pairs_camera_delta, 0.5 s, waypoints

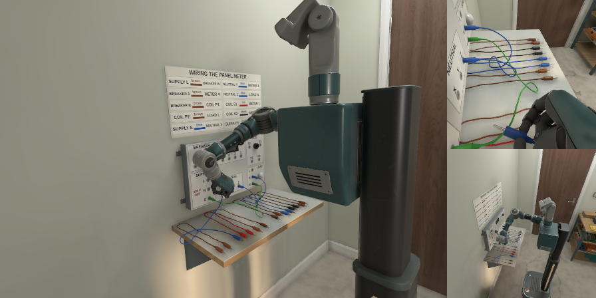R -10 203 995, -20 82 54, 97 11 20, 0, tips 18 35 106, 19 56 108, 6 45 63, -10 43 56, -22 41 51. Base. Camera 474, -6 -99 -15

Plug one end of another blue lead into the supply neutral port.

position x=-20 y=+5 z=+38 rotation rx=+4.6 ry=-23.4 rz=-5.7 grip=-1 thumb thumb_x=+3 thumb_y=+23 thumb_z=-15 index index_x=+5 index_y=-22 index_z=-17 middle middle_x=+0 middle_y=+0 middle_z=+0 ring ring_x=+0 ring_y=-1 ring_z=+0 little little_x=+0 little_y=+0 little_z=+0 | base forward=+0 left=+0 turn_left=+0.0
